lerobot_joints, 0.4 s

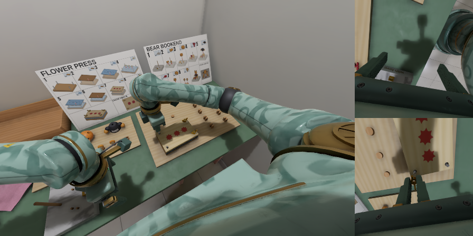R joints 66 24 -65 108 117 -139 35, 427 -85 925, 0 -1 -100, -100 -4 0, 12. L joints 100 32 -104 139 110 -96 53, 287 102 945, 0 -1 -100, -100 -10 0, 110. Torso joints 324. Base. Camera 138 -34 1352, 54 -28 -79, -46 -89 0
{"right_j1.pos": 65.6, "right_j2.pos": 23.8, "right_j3.pos": -65.4, "right_j4.pos": 108.5, "right_j5.pos": 117.2, "right_j6.pos": -138.6, "right_j7.pos": 35.0, "right_grip.pos": 11, "left_j1.pos": 99.6, "left_j2.pos": 31.6, "left_j3.pos": -103.9, "left_j4.pos": 139.3, "left_j5.pos": 110.1, "left_j6.pos": -95.7, "left_j7.pos": 52.8, "left_grip.pos": 100, "t1.pos": 323.9, "forward.pos": 0.0, "left.pos": 0.0, "turn_left.pos": 0.0}

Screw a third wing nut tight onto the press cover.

{"right_j1.pos": 65.4, "right_j2.pos": 23.4, "right_j3.pos": -65.7, "right_j4.pos": 108.5, "right_j5.pos": 116.7, "right_j6.pos": -138.4, "right_j7.pos": 34.8, "right_grip.pos": 0, "left_j1.pos": 99.6, "left_j2.pos": 31.6, "left_j3.pos": -103.9, "left_j4.pos": 139.3, "left_j5.pos": 110.1, "left_j6.pos": -95.7, "left_j7.pos": 52.8, "left_grip.pos": 100, "t1.pos": 323.9, "forward.pos": 0.1, "left.pos": 0.0, "turn_left.pos": 0.0}
